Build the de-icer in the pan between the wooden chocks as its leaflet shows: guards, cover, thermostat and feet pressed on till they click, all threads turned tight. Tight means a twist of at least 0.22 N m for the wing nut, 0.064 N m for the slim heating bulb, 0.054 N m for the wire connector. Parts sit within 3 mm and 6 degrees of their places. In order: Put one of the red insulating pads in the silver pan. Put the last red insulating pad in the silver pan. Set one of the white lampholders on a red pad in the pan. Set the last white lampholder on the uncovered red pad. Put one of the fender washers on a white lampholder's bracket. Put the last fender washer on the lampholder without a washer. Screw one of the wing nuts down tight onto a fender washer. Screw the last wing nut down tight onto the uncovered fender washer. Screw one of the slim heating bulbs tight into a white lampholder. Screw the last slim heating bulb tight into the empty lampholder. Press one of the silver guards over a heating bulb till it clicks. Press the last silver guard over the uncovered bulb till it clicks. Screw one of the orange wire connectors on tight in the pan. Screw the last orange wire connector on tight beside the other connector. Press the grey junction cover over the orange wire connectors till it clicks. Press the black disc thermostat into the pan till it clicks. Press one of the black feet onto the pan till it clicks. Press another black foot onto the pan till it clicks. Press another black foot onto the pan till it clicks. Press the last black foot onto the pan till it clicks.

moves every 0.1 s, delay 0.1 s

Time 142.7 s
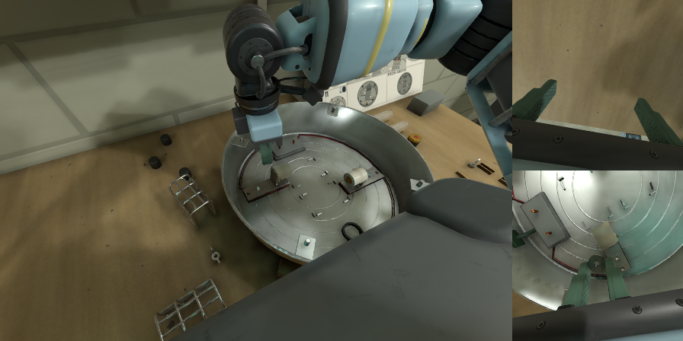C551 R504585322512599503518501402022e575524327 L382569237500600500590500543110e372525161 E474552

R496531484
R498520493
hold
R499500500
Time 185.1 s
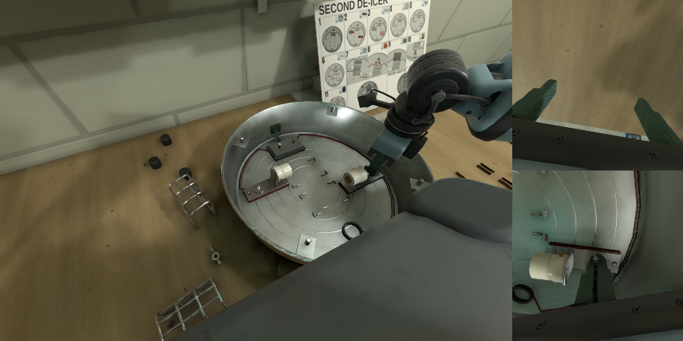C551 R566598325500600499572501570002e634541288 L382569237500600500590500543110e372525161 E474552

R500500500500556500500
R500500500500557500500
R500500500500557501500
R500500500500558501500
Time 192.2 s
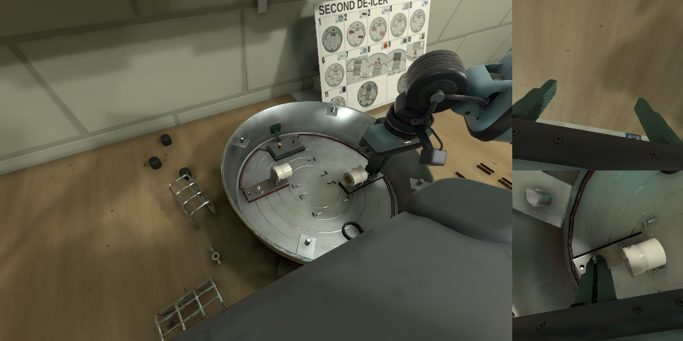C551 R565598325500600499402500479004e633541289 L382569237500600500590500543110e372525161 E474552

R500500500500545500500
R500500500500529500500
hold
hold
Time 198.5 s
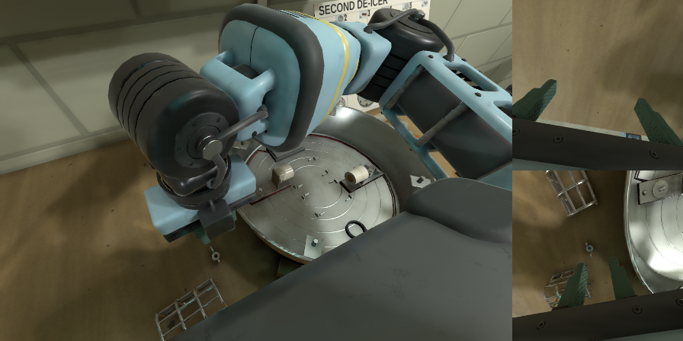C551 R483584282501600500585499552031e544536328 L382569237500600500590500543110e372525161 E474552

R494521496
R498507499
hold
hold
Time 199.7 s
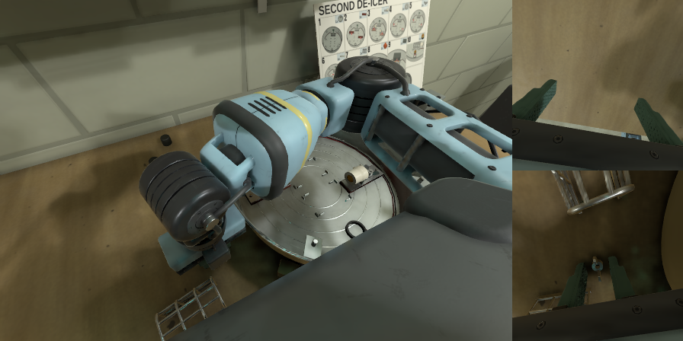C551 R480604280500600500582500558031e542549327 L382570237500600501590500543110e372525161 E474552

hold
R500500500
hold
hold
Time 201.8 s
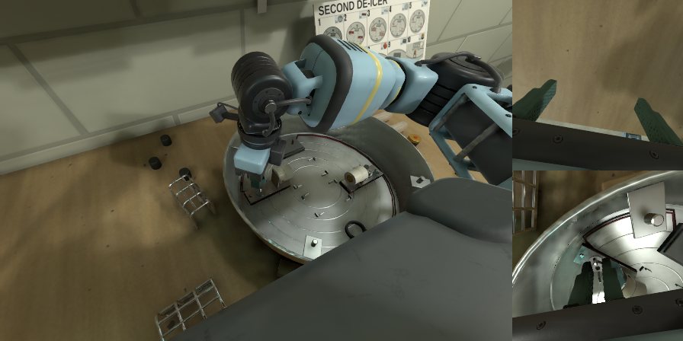C551 R500595316500600500534500594014e576548329 L382570237500600501590500543110e372525161 E474552

R503501496
R505502494500499500500
R503503496
R500503498
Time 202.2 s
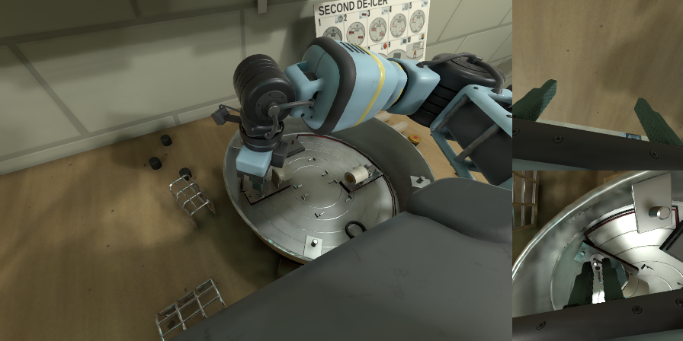C551 R501595315500600500533500594014e577548328 L382570237500600500590500543110e372525161 E474552

R500503499
R500502500
R500502500
R500503500
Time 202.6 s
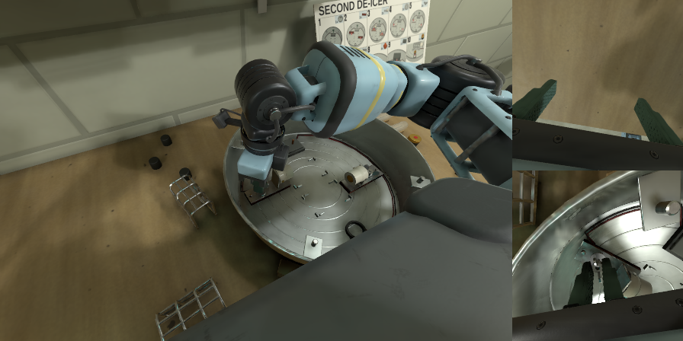C551 R501597314500600500533500594014e577549328 L382570237500600500590500543110e372525161 E474552

R500504500
R500505500
R500505500
R500503500e499499500
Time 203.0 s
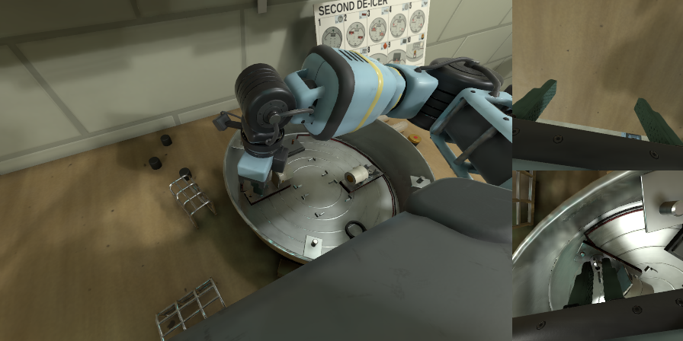C551 R501598314500600500533500594014e577550328 L382570237500600500590500543110e372525161 E474552

R500501500e499497500
hold
hold
hold
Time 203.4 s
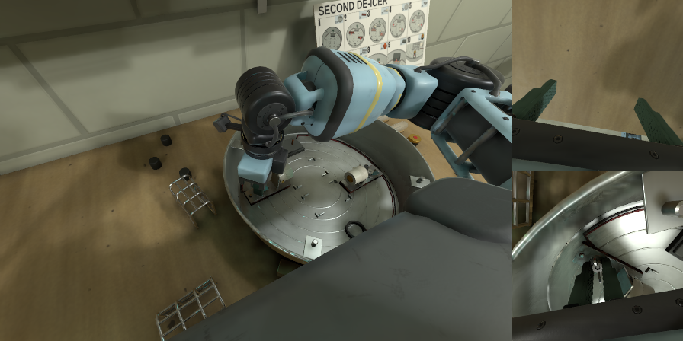C551 R501599314500600500533500594014e577550328 L382570237500600500590500543110e372525161 E474552

R500501500500523500500
R500501500500547500500
R500501500500554500500
R500501500500555501500e500500500
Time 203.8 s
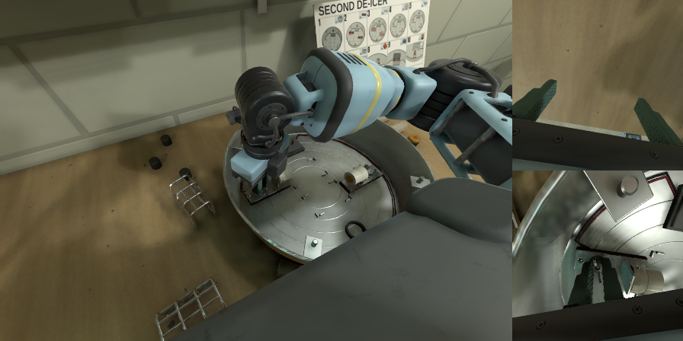C551 R502599314500600500571500570014e577550328 L382570237500600500590500543110e372525161 E474552

R499501500500555501500
R499501500499555501500
R499501500499555501500
R499501499500555501500
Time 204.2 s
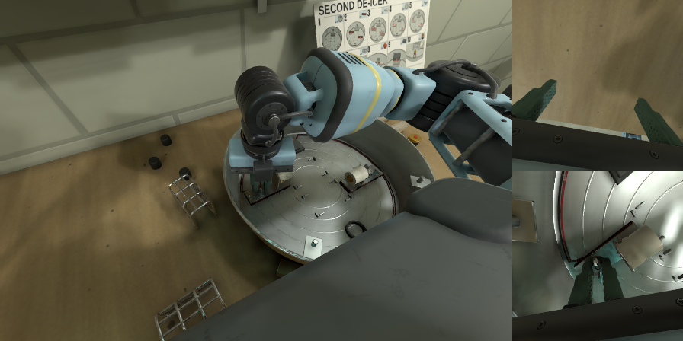C551 R502599315501600500600499495014e577551328 L382569237500600500590500543110e372525161 E474552

R499501500500555501500e501500500
R499501500500555501500
R499501500500555501500
R499501500500555502500
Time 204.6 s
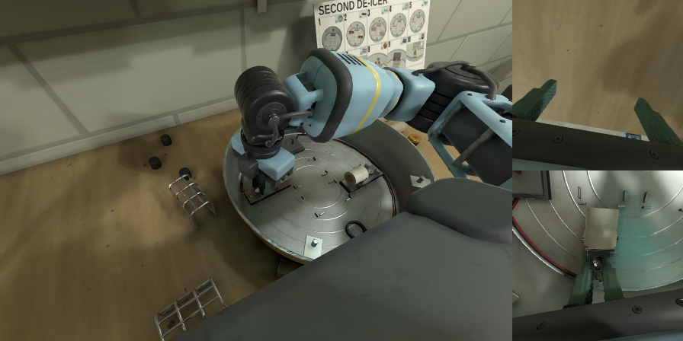C551 R502599314501600500563499422014e577551328 L382569237500600500590500543110e372525161 E474552

R498501500500555502500
R498501500500555501500e500501500
R498501500500556501500
R498501500500556501500
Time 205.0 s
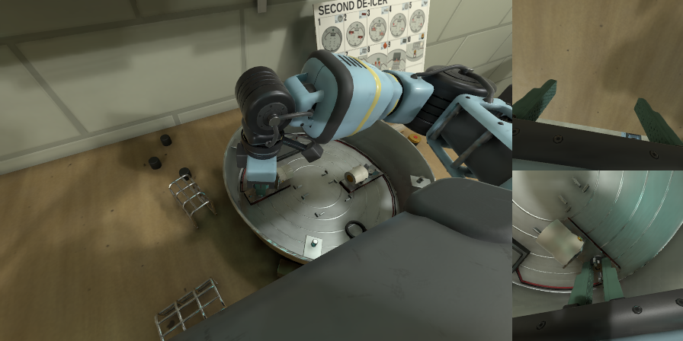C551 R502599314501600500484500401014e577553328 L382569237500600501590500543110e372525161 E474552

R498501500500555501500
R498501501500555501500e500501500
R499501501500555501500
R499501501500555501500
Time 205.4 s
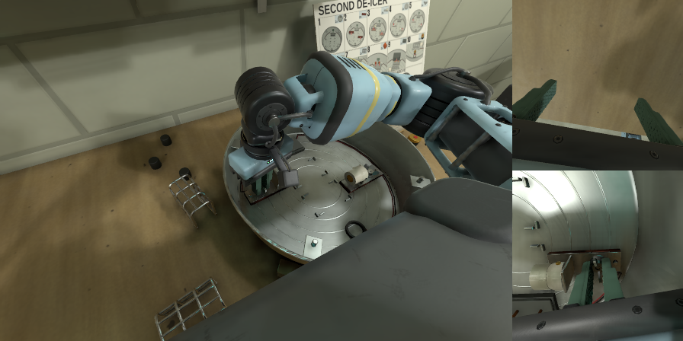C551 R502599314501600500416501446014e577554328 L382569237500600501590500543110e372525161 E474552

R499501501500555501500
R499501501500556501500
R499501501500556501500e500501500
R499501501500555501500
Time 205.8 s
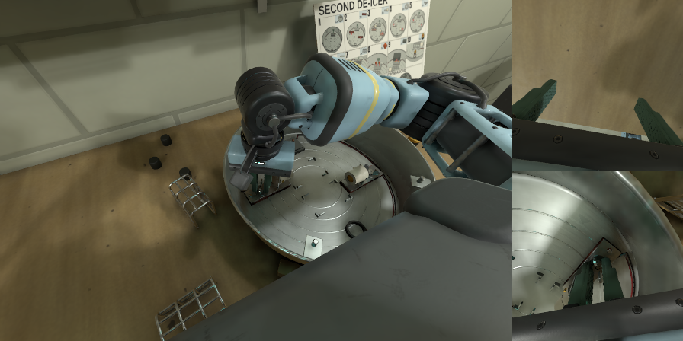C551 R502599314501600500404501526014e576555328 L382569237500600500590500543110e372525161 E474552

R499501501500555501500
R500501501500551501500
R500501501500532501500
hold
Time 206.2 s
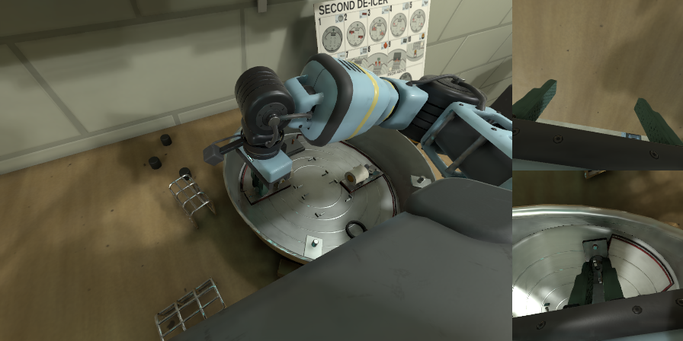C551 R502599314500600500451500587014e577557327 L382569237500600501590500543110e372525161 E474552

R500501501500502500500
hold
R500501501501500500514
hold
R500500500500500500500
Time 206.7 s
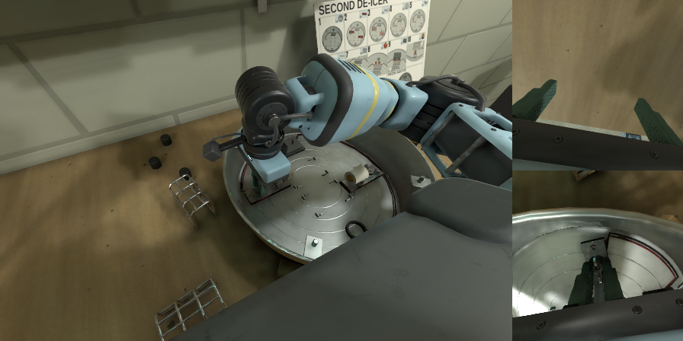C551 R502599314500600500452500588019e576557327 L382569237500600501590500543110e372525161 E474552

R500500500
R500498500
R500491500
R500483500500496500500e499485502
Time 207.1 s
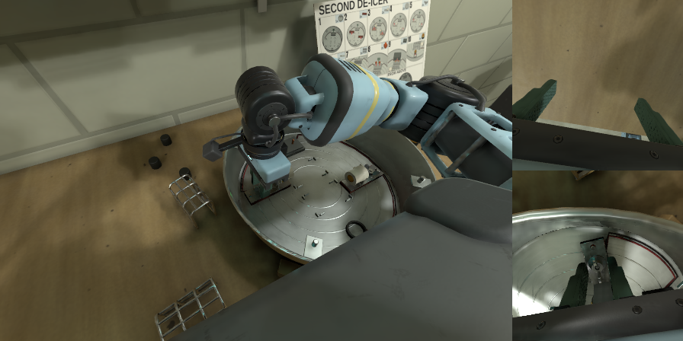C551 R502598314500600500452500588028e576557327 L382569237500600500590500543110e372525161 E474552

R500487500500476500500e502477503
R500496500500454500500e501486501
R500500500500444499500e501496501
R500500500501443499500
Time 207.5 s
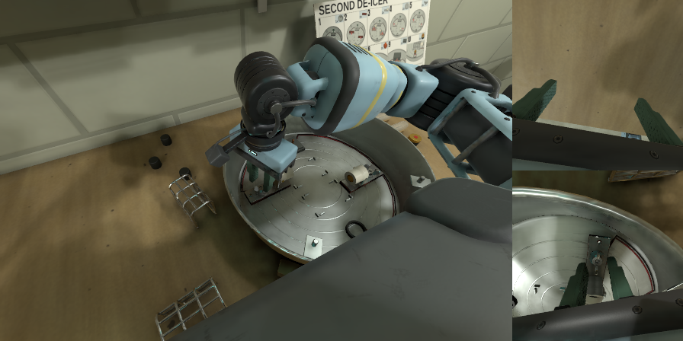C551 R502594314500600500417500556028e577550328 L382569237500600501590500543110e372525161 E474552

R500501500501443500500
R500500500500442500500
R500500500500442499500
R500500500500443499500e500496500
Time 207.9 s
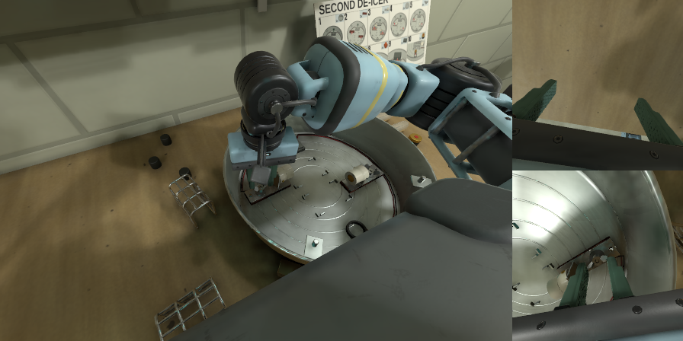C551 R502594314500600500404500472028e577550328 L382569237500600501590500543110e372525161 E474552

R500500500500443500500
R500500500500442500500
R500500500500443500500
R500500500501443500500
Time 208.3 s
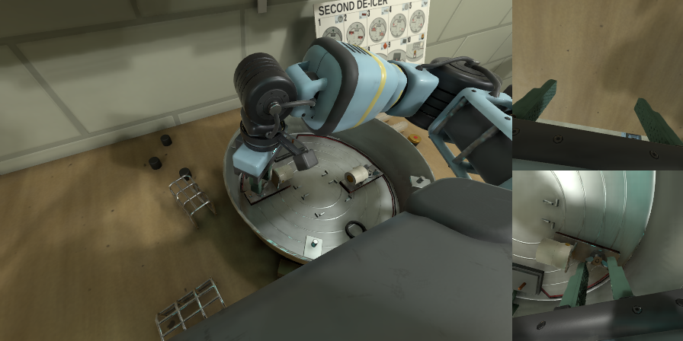C551 R501594314500600500460500408028e577550328 L382570237500600500590500543110e372525161 E474552

R500500500501442500500e500497500
R500500500500443499500
R500500500500443499500
R500500500500443500500
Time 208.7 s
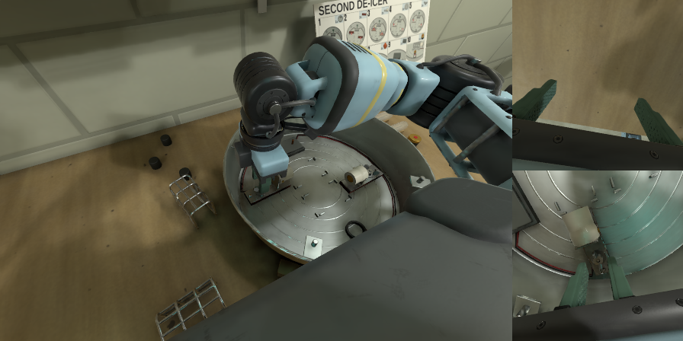C551 R502594314501600500545500411028e577549328 L382570237500600500590500543110e372525161 E474552

R500500500500442500500
R500500500500442500500e500497500
R500500500501443500500
R500500500501443499500
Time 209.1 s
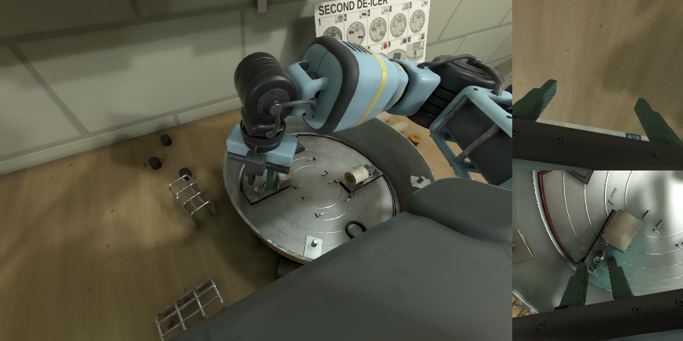C551 R501594314500600500598500478028e577549328 L382570237500600500590500543110e372525161 E474552

R500500500500442499500
R500500500500442499500
R500500500500443500500e501497500
R500500500500443500500
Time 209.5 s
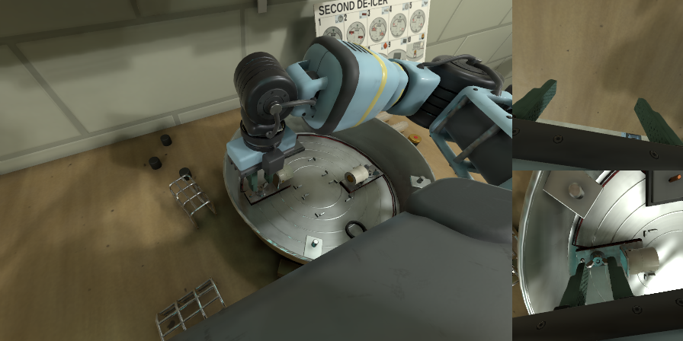C551 R502594314500600500579500562028e577549328 L382570237500600500590500543110e372525161 E474552

R500500500501442499500
R500501500501446499500
R500506500500467500500
R500510500500489500472
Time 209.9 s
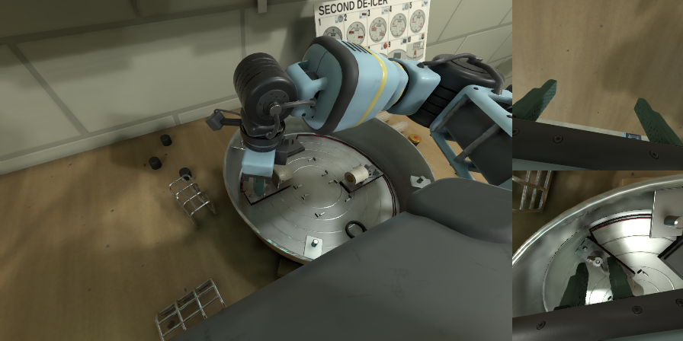C551 R502595314500600500510500600028e577549328 L382570237500600500590500543110e372525161 E474552

R500508500
hold
R500501500
R500501500500505500500
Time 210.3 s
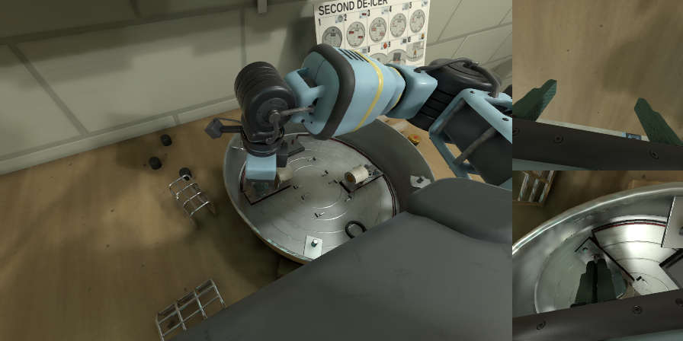C551 R502597314500600500506500600003e577550328 L382570237500600500590500543110e372525161 E474552

R500501500500525500500e499499500
R500501500500546501500
R500501500499556501500
R500501500499558501500e500501500
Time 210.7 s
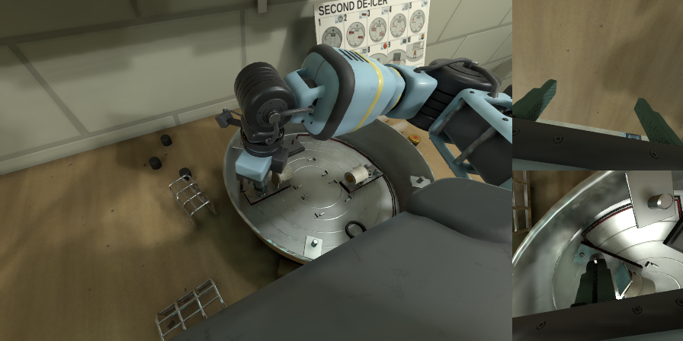C551 R502597314500600500551500586002e577550328 L382570237500600500590500543110e372525161 E474552

R500501500500558501500
R500501500500558501500
R500501500500558501500
R499501500500558501500e501500500
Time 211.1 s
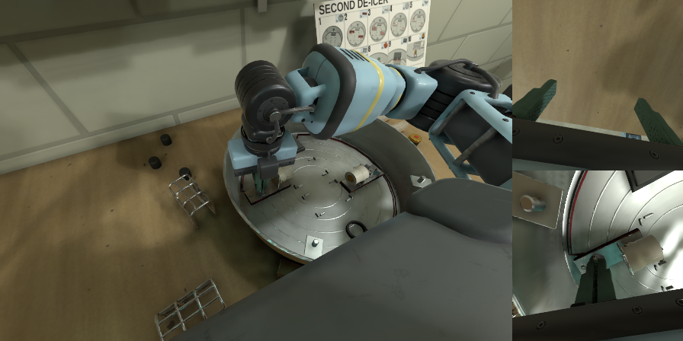C551 R502597314500600500599500515002e577550328 L382569237500600500590500543110e372525161 E474552

R499501499500558501500
R499501499500558501500
R499501500499558501500
R499501500499558501500
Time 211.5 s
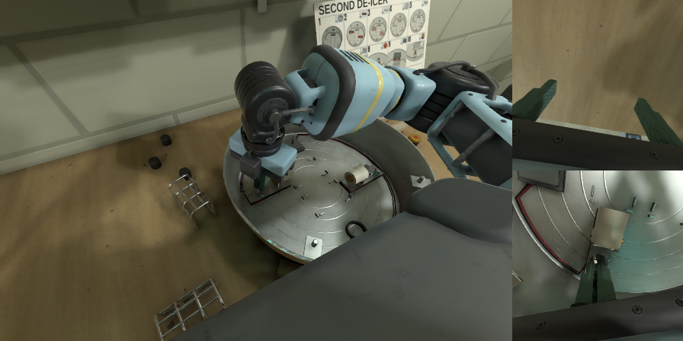C551 R502597314501600500575500433002e577551328 L382569237500600500590500543110e372525161 E474552

R499501500500558501500e501500500
R499501500500557501500
R499501500500558501500
R498501500500558502500
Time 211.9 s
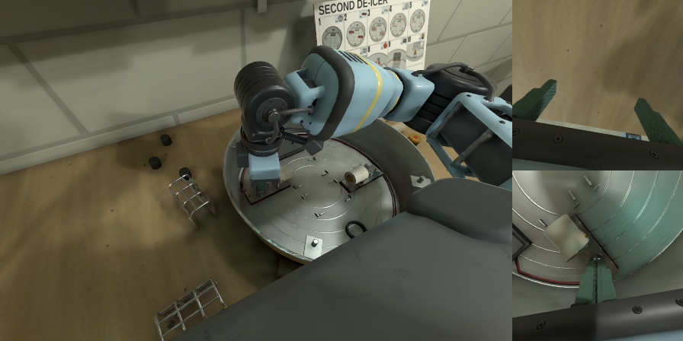C551 R502597314501600500496500400002e577552328 L382569237500600500590500543110e372525161 E474552

R498501500500558502500
R499501501500558502500
R499501501501558501500e501501500
R499501501501558501500
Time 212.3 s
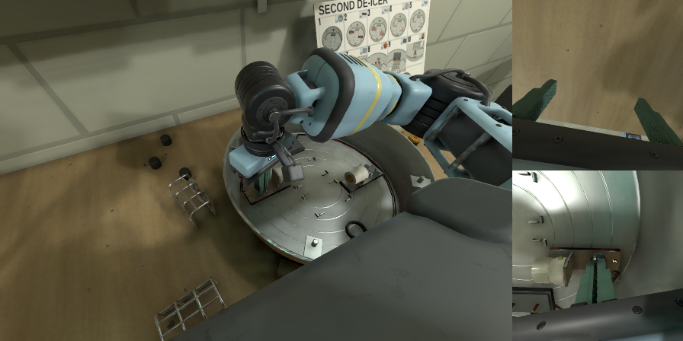C551 R502597314501600499414500449002e577554328 L382569237500600500590500543110e372525161 E474552

R499501501501558501500
R499501501501558501500
R499501501500558501500e500502499
R499501501500558501500
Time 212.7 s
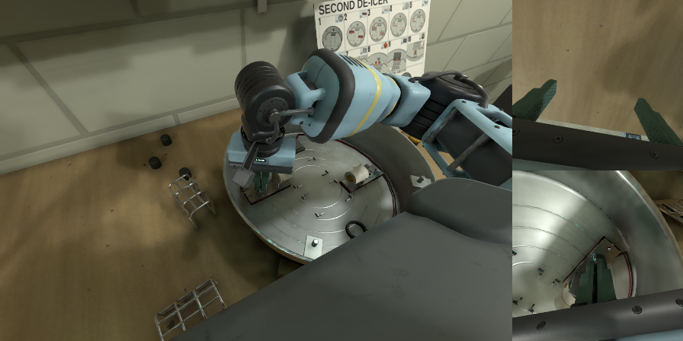C551 R502597314500600499403501523002e576555328 L382569237500600501590500543110e372525161 E474552

R500501501500558500500
R500501501500554500500
R500501501500534501500e501500500
hold
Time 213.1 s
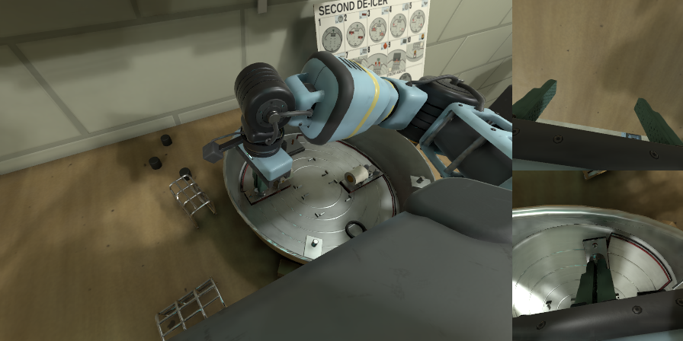C551 R502597314501600500450500586002e576557327 L382570237500600500590500543110e372525161 E474552

R500501501500502500500
hold
hold
R500501501500500500526
hold
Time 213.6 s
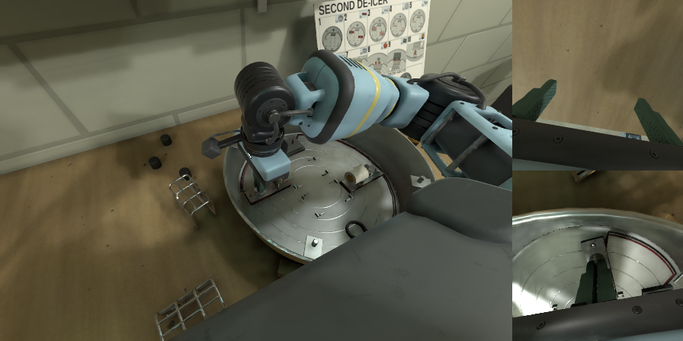C551 R502597314500600500454500589002e576556328 L382569237500600501590500543110e372525161 E474552

hold
hold
R500499500
R500494500
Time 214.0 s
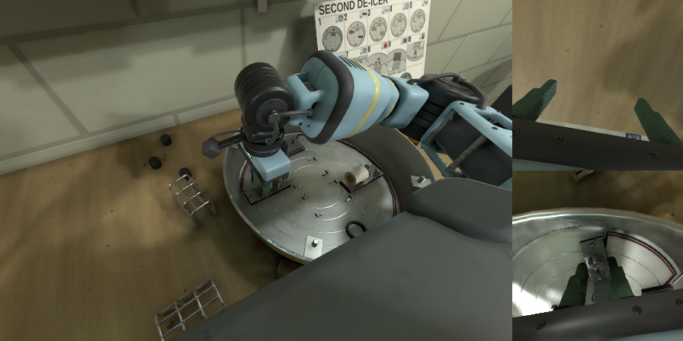C551 R502597314501600500454500589028e576556328 L382569237500600500590500543110e372525161 E474552

R500489500500496500500e499492501
R500492499500475500500e502483502
R500498500500454500500e501486501
R500499500500444500500
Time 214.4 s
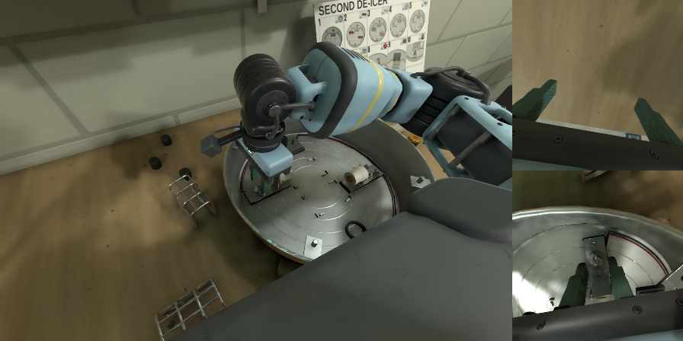C551 R501595314500600500440500580028e576552328 L382570237500600500590500543110e372525161 E474552

R500500500500442500500
R500501500501443499500
R500500500501443500500
R500499500500443500500e500497500
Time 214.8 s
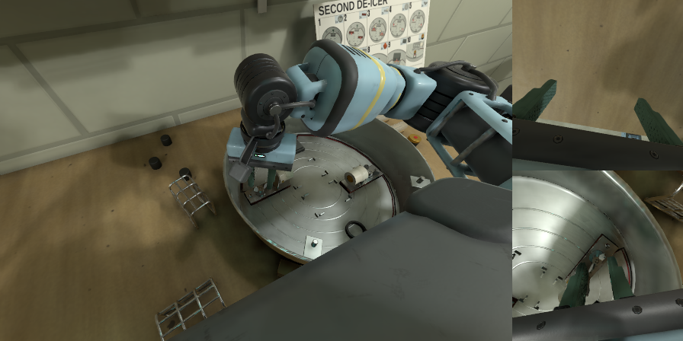C551 R501595314500600500400500506028e576551328 L382570237500600500590500543110e372525161 E474552

R500500500500442499500
R500500500501442500500
R500500500500443500500e501497500
R500500500500443499500
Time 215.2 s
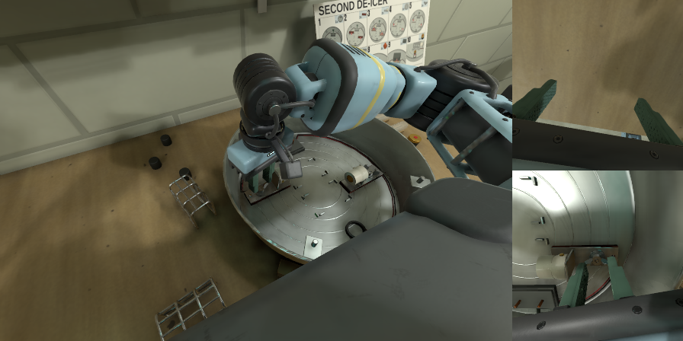C551 R501595314500600500440500420028e577550328 L382570237500600500590500543110e372525161 E474552

R500500500501443499500
R500500500500443500500
R500500500500442500500
R500500500500442500500e500498500
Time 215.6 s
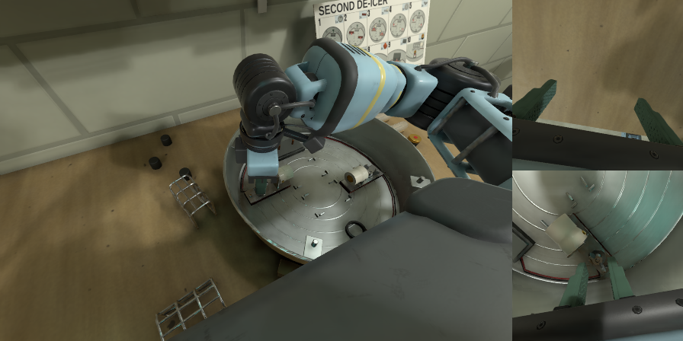C551 R501595314500600500513500401028e577550328 L382570237500600500590500543110e372525161 E474552

R500500500500443500500
R500500500501443500500
R500500500501442499500
R500500500500442499500e501496501
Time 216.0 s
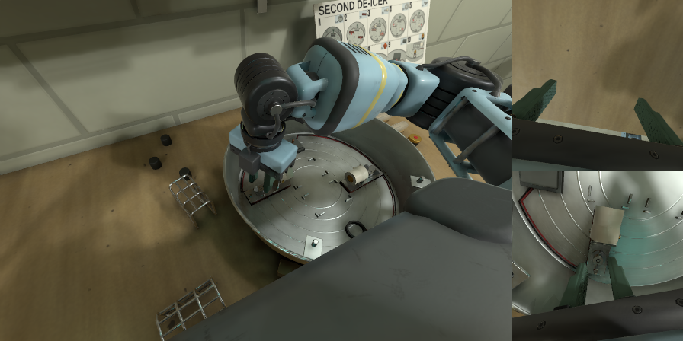C551 R502595314500600500590500456028e577550328 L382570237500600500590500543110e372525161 E474552

R500500500500443499500
R500500500500443500500
R500500500500443500500
R500500500500443499500
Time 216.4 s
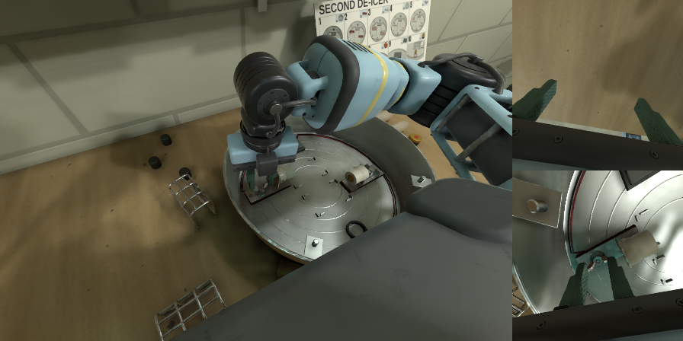C551 R502594314500600500591500542028e577549328 L382569237500600501590500543110e372525161 E474552

R500500500501442499500e500497500
R500500500501442500500
R500501500500447500500
R500507500500468499500
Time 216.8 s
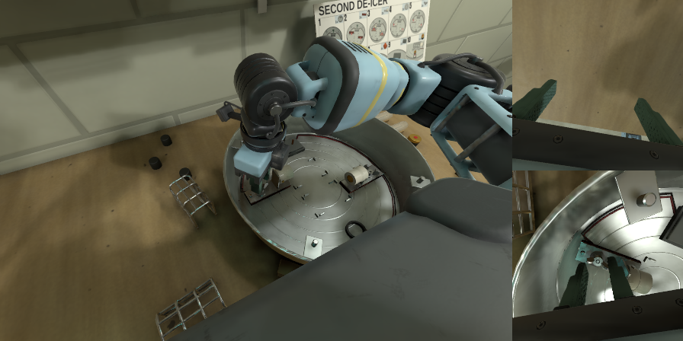C551 R502595314500600500536500593028e577549328 L382570237500600501590500543110e372525161 E474552

R500510500500489499472
R500508500500498500500
hold
hold
